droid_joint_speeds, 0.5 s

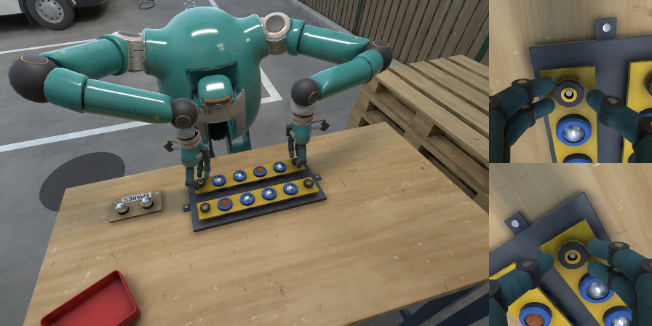R joints 106 55 -97 121 93 -68 -65, 370 -107 912, 0 0 -100, -88 48 -1, 31, tips 0 -25 145, 12 24 146, -12 24 146. L joints 70 67 -58 126 -96 91 64, 368 204 911, 0 0 -100, 99 -14 0, 29, tips 0 24 145, 12 -23 146, -12 -23 146. Torso joints 473. Base. Camera 923 -73 1493, -70 14 -70, 24 97 -5

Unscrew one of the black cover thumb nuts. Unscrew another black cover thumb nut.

[0.01, 0.00, -0.03, 0.00, 0.01, 0.02, 2.23, 0.75, 0.000, -0.001, 0.002, 0.000, 0.000, 0.000, 0.000, 0.000, 0.000, 0.04, 0.00, -0.06, 0.01, 0.00, -0.03, -2.21, 0.76, 0.000, 0.000, 0.000, 0.000, 0.000, 0.000, 0.000, 0.000, 0.000, 0.002, 0.000, 0.000, 0.000]
